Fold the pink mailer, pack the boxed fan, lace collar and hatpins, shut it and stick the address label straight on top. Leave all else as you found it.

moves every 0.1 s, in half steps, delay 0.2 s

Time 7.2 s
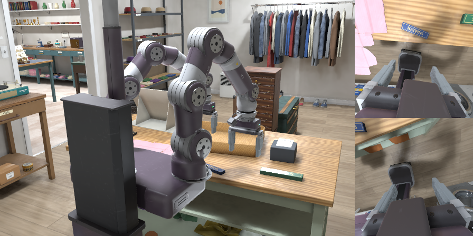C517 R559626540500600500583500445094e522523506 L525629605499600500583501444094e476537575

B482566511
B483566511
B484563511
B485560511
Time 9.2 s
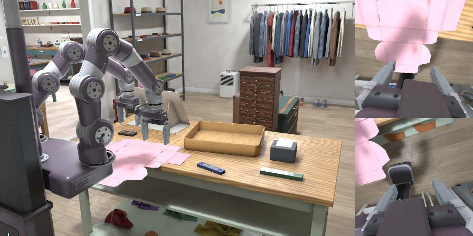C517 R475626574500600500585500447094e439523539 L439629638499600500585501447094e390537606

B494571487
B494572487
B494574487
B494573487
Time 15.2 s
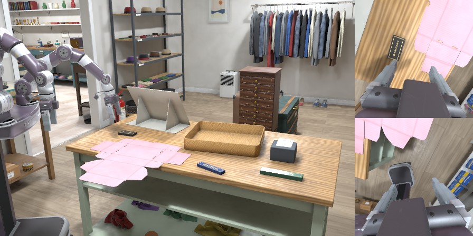C517 R349626629500600500508500400094e299523640 L406652743521598492472498404087e339550742

L537568572499514487500
L523586546500510492500
L509594519
L501566504
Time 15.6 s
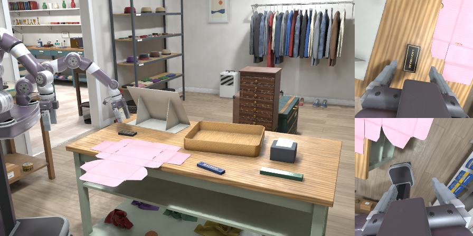C517 R349626629500600500508500400094e299523640 L415664759527595487460499408087e346564754

L499526502
L498502499
hold
L499500498
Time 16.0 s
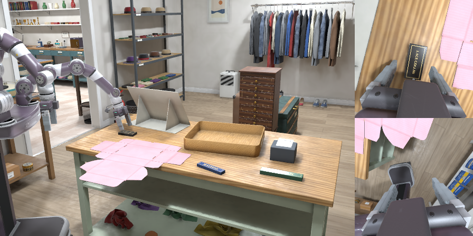C517 R349626629500600500508500400094e299523640 L416676761528595487459500409087e349574756

L503520497
L504540493
L502548492500502500500
L501538496
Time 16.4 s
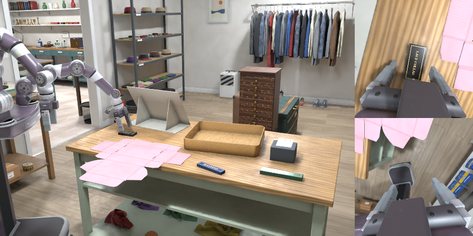C517 R349626629500600500508500400094e299523640 L416679760528595487459500409087e350575756

L500522500
hold
L498502501501500498460
L498500501501500498460
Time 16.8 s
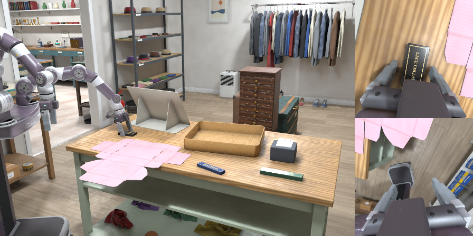C517 R349626629501600500508500400094e299523640 L417685759528595487458500409087e352582756

L498500501500500500460
L498500499500500500460
L498500499500500500490
L498502499502500501490
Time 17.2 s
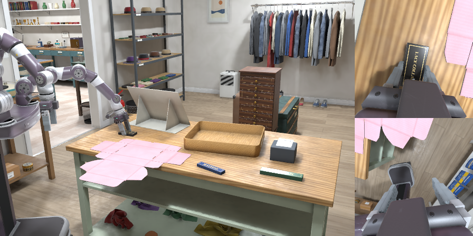C517 R349626629500600500508500400094e299523640 L417685760528595486458499409053e351582756

L498498499500500500490
L498484499
L498466499
L498454499
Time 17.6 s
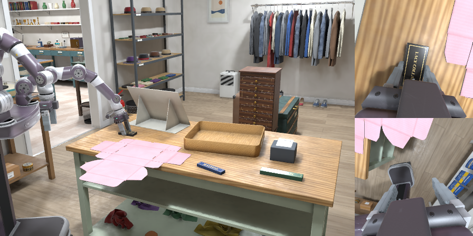C517 R349626629500600500508500400094e299523640 L417685760528595487458500409053e351582756

L498456499
L498472499
L498488499
hold
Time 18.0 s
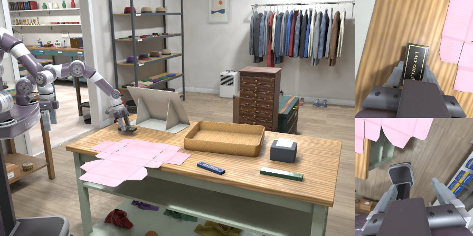C517 R349626629500600500508500400094e299523640 L417677760529595487459500409053e350576756

hold
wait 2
L498496499
L498496499
hold
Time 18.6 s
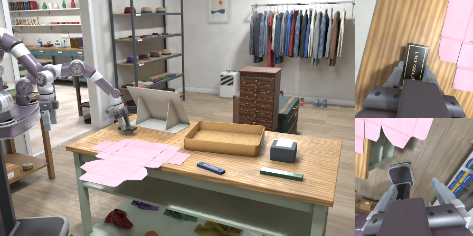C517 R349626629500600500508500400094e299523640 L417677760528595487458500409053e350575756

hold
L475494539500476500500
L454492579500454500500
L442492600500444500500
L439494602499442502500
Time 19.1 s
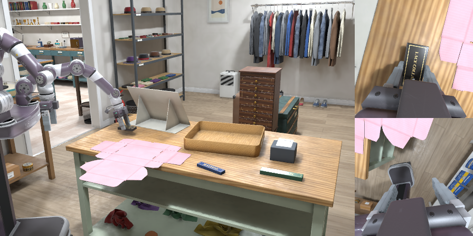C517 R349626629500600500508500400094e299523640 L415676762529595488464500407053e349574757

L442496600501440502500
L446496599502440501500
L459496592502444501500
L469500583500450500500
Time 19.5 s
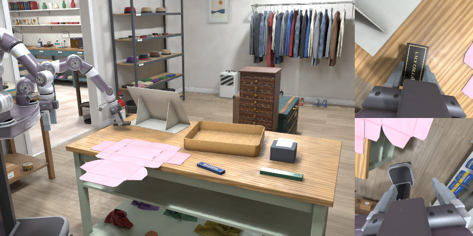C517 R349626629500600500508500400094e299523640 L404675783531595500504499400053e343568765

L482502576500456500500
L490502568502460501500
L496502561502462501500
L498502562502460501500
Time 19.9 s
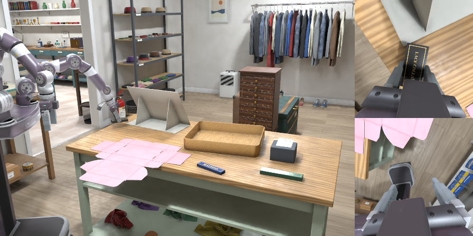C517 R349626629500600500508500400094e299523640 L398675800529595511540499408053e340568772

L498504560500462500500
L498504560500462500500
L498502560502462499500
L499504556502464499500
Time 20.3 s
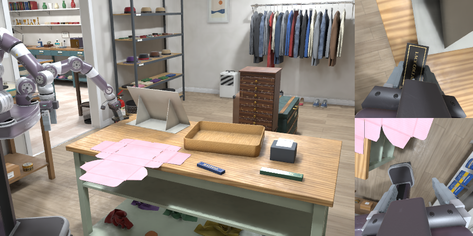C517 R349626629500600500508500400094e299523640 L398676813524595519563500422053e341573777

L499516549500470500500
L500530537500476500500
L499538520
L500536506502496499520
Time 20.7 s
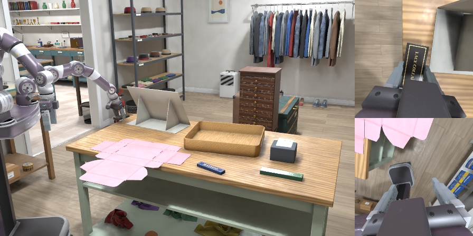C517 R349626629500600500508500400094e299523640 L398678825518595524581500441053e341581781

L498520499
L499506498
L498500499
L498500499500500500500
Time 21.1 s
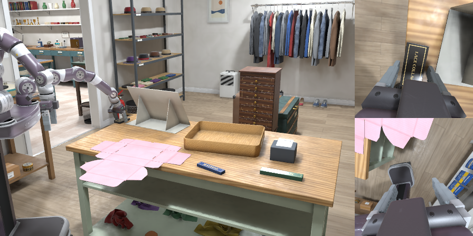C517 R349626629500600500508499400094e299523640 L398685827517595525584500445073e342588782

hold
hold
hold
L494466490
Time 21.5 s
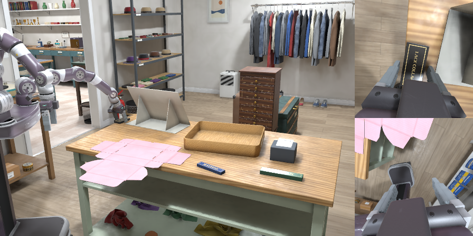C517 R349626629500600500508499400094e299523640 L398685828517595525584500445073e342589782

L486438475499502502500
L474436450496518507500
L463454424492538512500
L459464412492546514500
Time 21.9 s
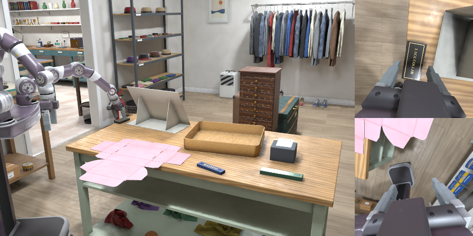C517 R349626629500600499508499400094e299523640 L396678825517595525583500444073e341582781

L456468409490548516500
L456468409489548518500
L456466409489548518500
L454466409489548518500
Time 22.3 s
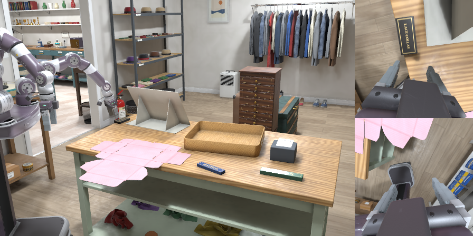C517 R349626629500600499508499400094e299523640 L388671807514598515560503420073e338566775

L454468409490548516500
L454466409489550518500
L456468416490546516500
L471478445491528510500
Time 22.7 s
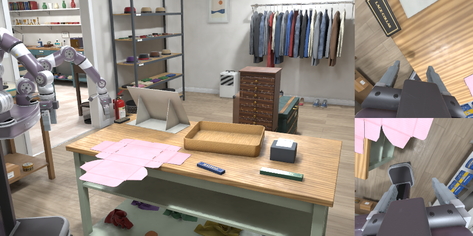C517 R349626629500600499508499400094e299523640 L379664789506600505529503404073e335555767

L487492478495510505500
hold
hold
hold
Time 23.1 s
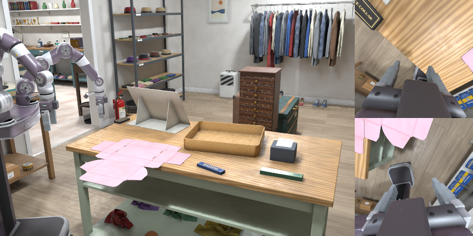C517 R349626629500600500508500400094e299523640 L374660780500600500512500401073e333549762

hold
B500498503
B502490513
B504480526
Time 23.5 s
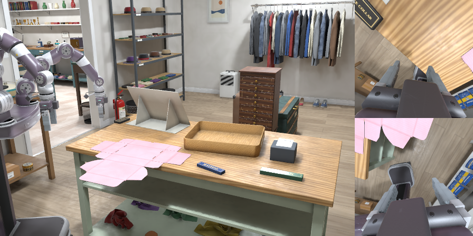C517 R349626629500600500508500400094e299523640 L374660780500600500512500401073e333550762

B507469540
B510460552
B512453563
B513448570
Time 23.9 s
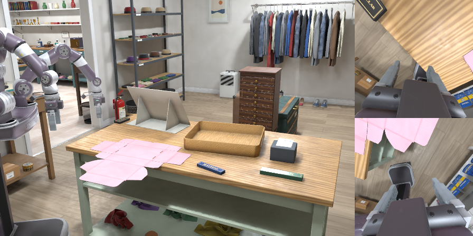C517 R357626628501600499517499401094e305523635 L369661780500600500521500402073e330550760

B515443575
B516441578
B515442577
B514445574
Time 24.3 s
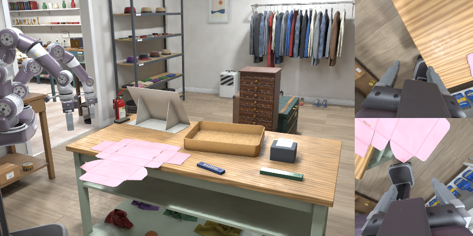C517 R376626626501600500537499407094e322523623 L356660778500600500541500409073e323550751

B513449568
B511456560
B508465547
B506474535
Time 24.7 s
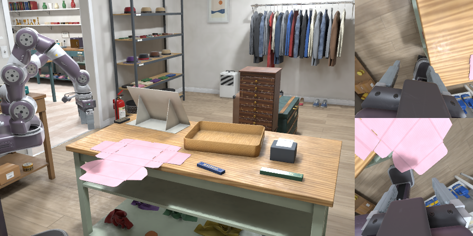C517 R395626628500600500555500417094e344523615 L345660773500600500559500419073e317550739

B504484520
hold
hold
hold
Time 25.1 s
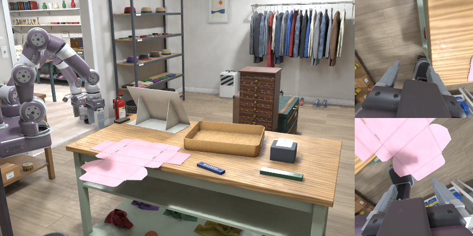C517 R403626631500600500562500422094e355523613 L340660770500600500566500424073e315550733

hold
hold
R528528520502492499500 L518504465501528498473
R554556546502484499500 L537510433501556496500
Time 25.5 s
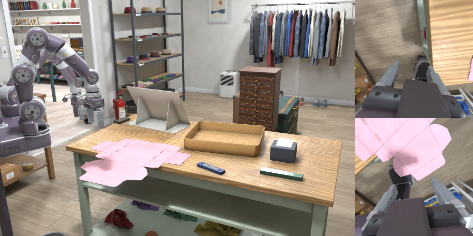C517 R403626631501600500562499422094e355523613 L340660771500600500565500424073e315550733

R567570558502482499500 L545512419501568496500
R569570558505482497500 L545512417501568496500
R567570558505480495500 L543512416500568494500
R565568557505480495500 L541512416500570494500
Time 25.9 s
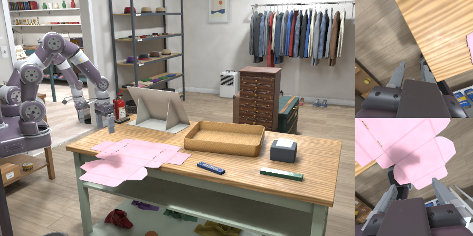C517 R414637641500600501570500428094e368528619 L347663758502600500533499406046e319548728

R565570559505482495500 L541514416500570494500
R567570559506482493500 L543514416500570494500
R567570559505480495500 L543512416499568496500
R567568559505480495500 L543512416500568494500
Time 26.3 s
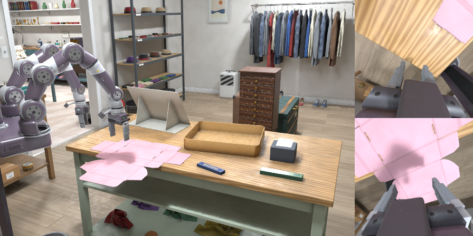C517 R428652653502600504579501438094e385540629 L356666741506600498484499401046e325547721

R567568559505480495500 L544512414500570494500
R565570557505482495500 L544512414500570494500
R560570554505484495500 L541512416500570494500
R550568545505486495500 L541512416500570494500
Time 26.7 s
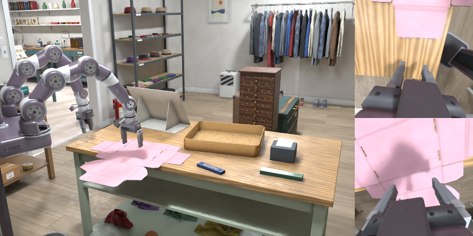C517 R442666665502600507587501450094e397557638 L365668724508600496439501421046e332549712

R531562529503490495500 L542512414500570494500
R511554511 L541512416500568494500
R501536502 L541512418500568494500
R498522499 L541512418500568494500
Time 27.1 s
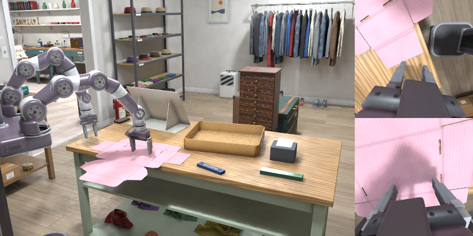C517 R451680673503600509591501457094e405574643 L374671707508599492409504459046e338551703

R498518501 L541512416500570494500
R498524501 L541514416499568496500
L542520422499566496500
L540528430499560496500
